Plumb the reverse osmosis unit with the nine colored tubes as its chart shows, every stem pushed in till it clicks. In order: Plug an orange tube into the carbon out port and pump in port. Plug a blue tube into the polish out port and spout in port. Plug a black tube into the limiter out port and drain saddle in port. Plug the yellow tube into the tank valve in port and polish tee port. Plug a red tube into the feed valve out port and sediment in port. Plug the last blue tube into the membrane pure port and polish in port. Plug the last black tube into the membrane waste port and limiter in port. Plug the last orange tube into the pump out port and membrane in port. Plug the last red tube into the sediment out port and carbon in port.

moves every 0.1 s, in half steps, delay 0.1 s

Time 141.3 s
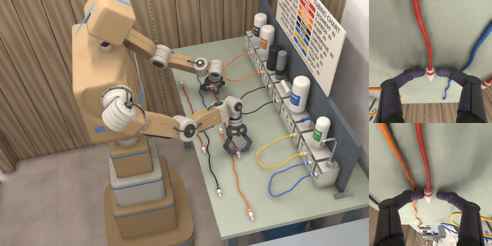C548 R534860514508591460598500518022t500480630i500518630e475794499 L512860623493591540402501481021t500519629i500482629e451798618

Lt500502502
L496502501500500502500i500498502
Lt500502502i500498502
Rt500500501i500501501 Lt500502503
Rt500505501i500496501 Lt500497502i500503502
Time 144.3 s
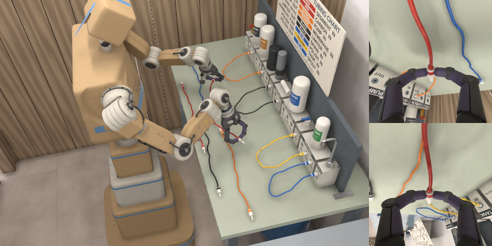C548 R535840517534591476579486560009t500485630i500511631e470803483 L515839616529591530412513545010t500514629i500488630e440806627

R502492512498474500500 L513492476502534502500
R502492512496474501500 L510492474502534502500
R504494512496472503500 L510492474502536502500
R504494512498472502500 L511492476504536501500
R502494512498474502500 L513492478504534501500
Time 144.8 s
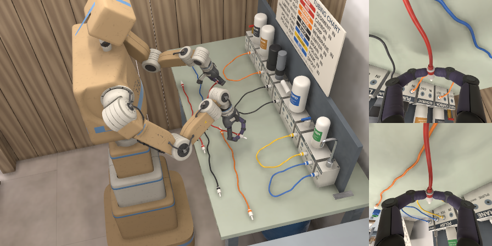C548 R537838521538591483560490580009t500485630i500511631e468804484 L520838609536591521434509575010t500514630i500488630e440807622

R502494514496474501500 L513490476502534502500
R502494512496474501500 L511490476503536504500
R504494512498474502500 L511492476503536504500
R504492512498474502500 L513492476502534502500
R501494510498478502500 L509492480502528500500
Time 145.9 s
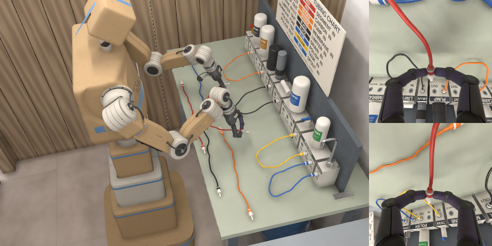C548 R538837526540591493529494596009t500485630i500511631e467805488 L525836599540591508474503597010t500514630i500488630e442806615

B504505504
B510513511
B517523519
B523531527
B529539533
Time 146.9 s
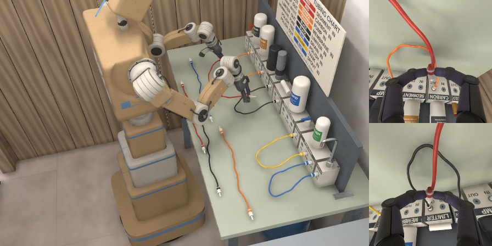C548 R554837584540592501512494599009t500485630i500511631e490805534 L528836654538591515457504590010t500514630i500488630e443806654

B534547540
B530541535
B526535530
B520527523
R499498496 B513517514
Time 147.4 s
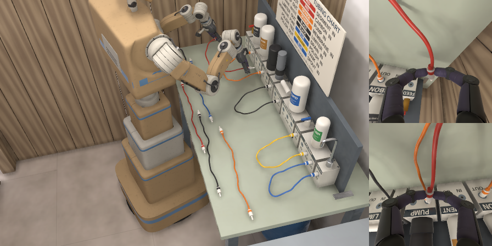C548 R559837633540591506497495600009t500485630i500511631e503805573 L523836698536591520445504583010t500514630i500488630e439806686

hold
hold
hold
hold
hold
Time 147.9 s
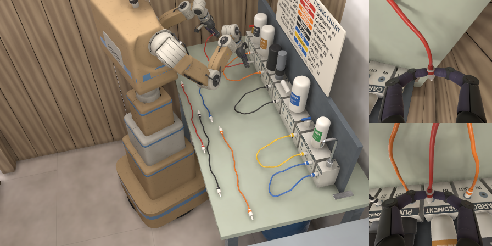C548 R559837641540591507495494600009t500485630i500511631e505805581 L522835705536591521443504582010t500514630i500488630e438806692

hold
hold
hold
R502500516504494501500
R509504537507488503500
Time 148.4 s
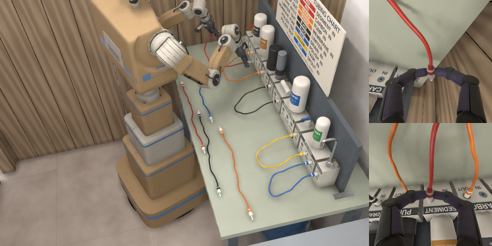C548 R559837641540592507495494600009t500485630i500511631e505805581 L522836706535591521443504582010t500514630i500488630e438806692

R511514551509484505500t500508495
R512524553511482504500t500509494i500487492
R509526537508488503500t500511494i500484491
R507520519506494501500t500512493i500482489
R503508506t500513492i500480487
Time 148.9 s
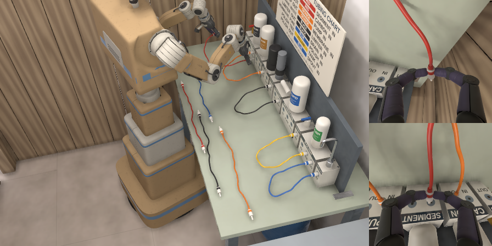C548 R562843653534592518483487598008t500486629i500511631e505801587 L522836706535591521443504582010t500514630i500488630e438806692

R500500500t500512492i500481488
Rt500508495i500487492
Rt500506497i500490495
hold
R502498498
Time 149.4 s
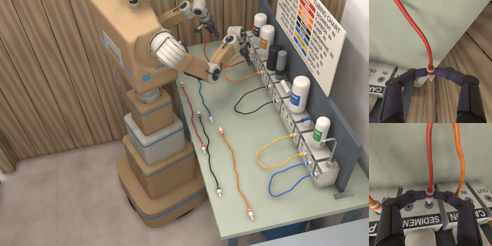C548 R563844654534592520482486597009t500486630i500511631e505801587 L522836706535591521443504582010t500514630i500488630e438806692

R506498499t500507496
R510496501
R510496501
R510496501
R510498501
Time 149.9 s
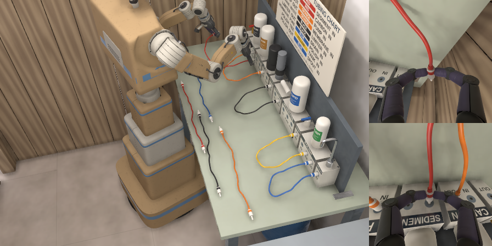C548 R565844655534592520482486597009t500485630i500511631e506800588 L522836706535591521443504582010t500514630i500488630e438806692

R506496499500500500500
hold
R500496498500500500500t500508495i500487492
Rt500510494i500485491
Rt500512493i500482489
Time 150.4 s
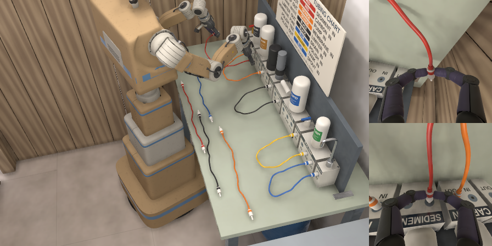C548 R567844655534592520482486597009t500486630i500511631e507799589 L522836706535591521443504582010t500514630i500488630e438806692

R506496499t500513492i500480487
R512496500t500514491i500478485
R516496502
R516496502
R518494501
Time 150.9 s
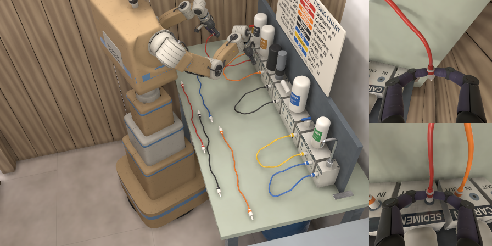C548 R569845655533592519482486597008t500486629i500511630e509797589 L522836706536591521443504582010t500514630i500488630e438806692

R520494501
hold
R510494501
R504494499
R498494498
R495494497
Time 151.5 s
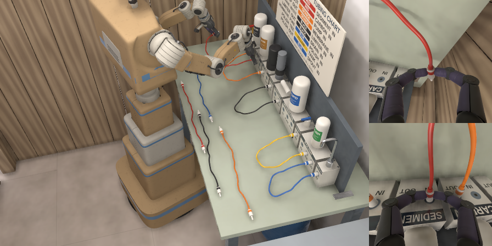C548 R570844655534592519482486597008t500486629i500511630e510796590 L522836706536591521443504582010t500514630i500488630e439806692

hold
hold
Rt500510494i500483489
R498496498t500504498i500493497
Rt500499500i500501500
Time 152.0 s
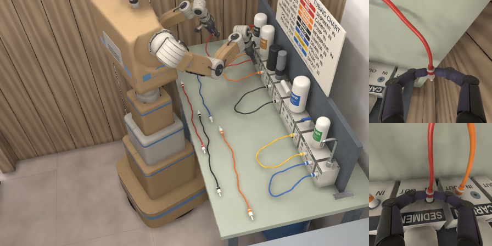C548 R570844655534592520482486597009t500486629i500511631e509797590 L522836706535591521443504582010t500514630i500488630e438806692

Rt500497500i500503500
Rt500496500i500503500
hold
Rt500499500
Rt500501500i500503500
R497494496
R495482493
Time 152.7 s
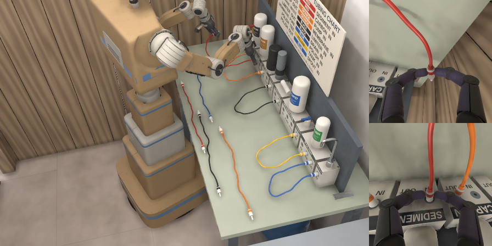C548 R570844655534592520482486597017t500482630i500515631e509797590 L522836706535591521443504582010t500514630i500488630e438806692

R492470485500502500500
R487466464500504498500
R483466442500508498500
R479472426499510496500
R481480424499512496500
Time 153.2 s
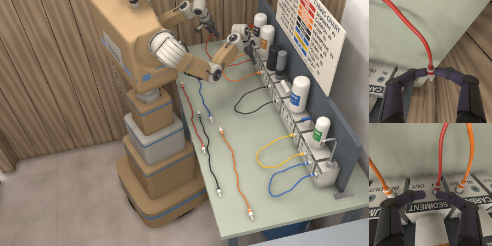C548 R568838648535592519485486598018t500483630i500517631e506801585 L522836706535591521443504582010t500514630i500488630e438806691

R485486436499510496500
R487490455500506498500
R493494477498504500500
hold
hold
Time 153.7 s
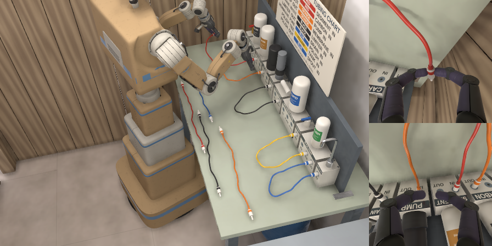C548 R565834633539591516491486599018t500483630i500517631e501808577 L522836706535591521443504582010t500514630i500488630e438806692

hold
R498496498
hold
B500500499
B500500491
B500499475
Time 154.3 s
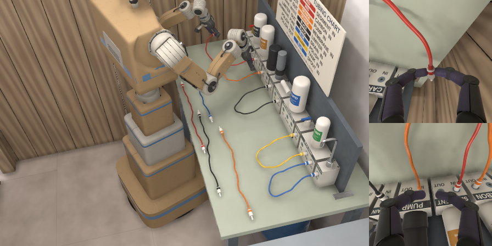C548 R565834633539591516492486599018t500483630i500517631e501808577 L522836705536591521443504582010t500514630i500488630e438806692

B499499458
B498499447
B498498439
B498497436
B499498439
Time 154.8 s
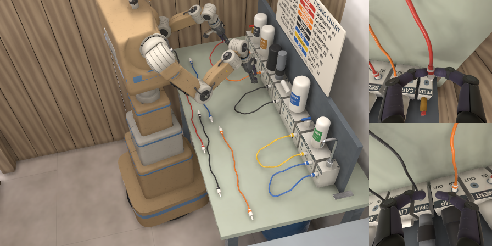C548 R565834606541591508511486599018t500483630i500517631e494808565 L537836685539591514459504591010t500514630i500488630e451806688

B499499448
B499499460
B499499478
hold
hold
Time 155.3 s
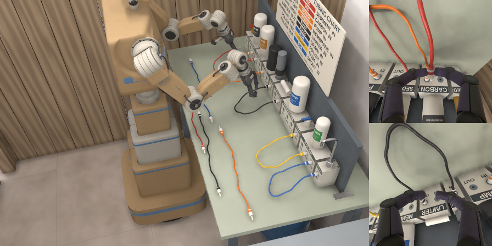C548 R563834585542591502525486596018t500483630i500517631e484808554 L546836667540591508473503596010t500514630i500488630e463806682

Lt500494496
hold
hold
L508496515
L521498531500502500500
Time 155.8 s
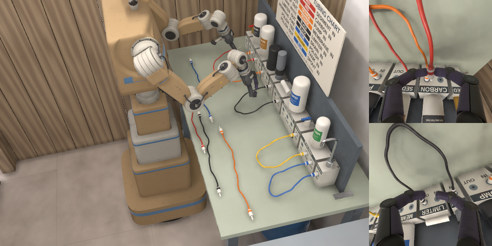C548 R563834585542591502525486596018t500483630i500517631e484808553 L546836668540591508473504596010t500514629i500488630e463806682

L533500550500504502500
L537500563502504502500
L527508573503506504500t500494496i500509495
L511516575503506504500t500492496i500511494
L504522568502506502500t500491494i500514492
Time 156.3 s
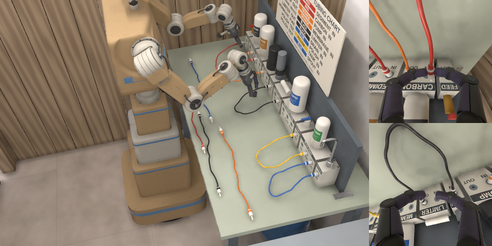C548 R563834585542591502525486596018t500483630i500517631e484808553 L555838684538592507477502597010t500514629i500488630e468801687

L502526556502504502500t500492495i500512493
L501522536t500495497i500508496
L503514518t500494497i500510495
L501506508i500509495
Lt500495497i500508496
